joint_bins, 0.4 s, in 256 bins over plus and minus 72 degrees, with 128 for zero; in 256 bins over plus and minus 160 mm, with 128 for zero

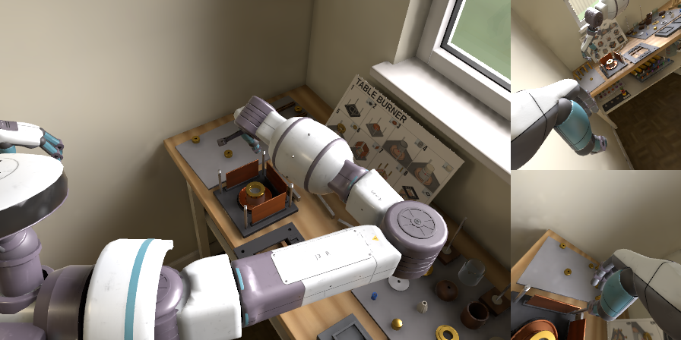R joints 105 75 -80 120 54 -61 33, 698 -364 162, 14 -20 -97, 95 29 8, 34, tips 21 31 153, 33 85 155, 9 85 154. L joints 67 47 -15 137 85 -98 5, 501 170 257, 1 0 -100, -49 87 0, 58, tips 21 -19 153, 30 -97 154, 6 -97 155. Torso joints 452. Base. Camera -247 -382 1100, 66 1 -75, 1 -100 0

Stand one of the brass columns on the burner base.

129 122 128 118 123 119 150 74 128 128 128 128 128 128 128 128 128 128 128 128 128 128 128 128 124 128 128 128 128 128 128 128 128 128 128 128 128 128
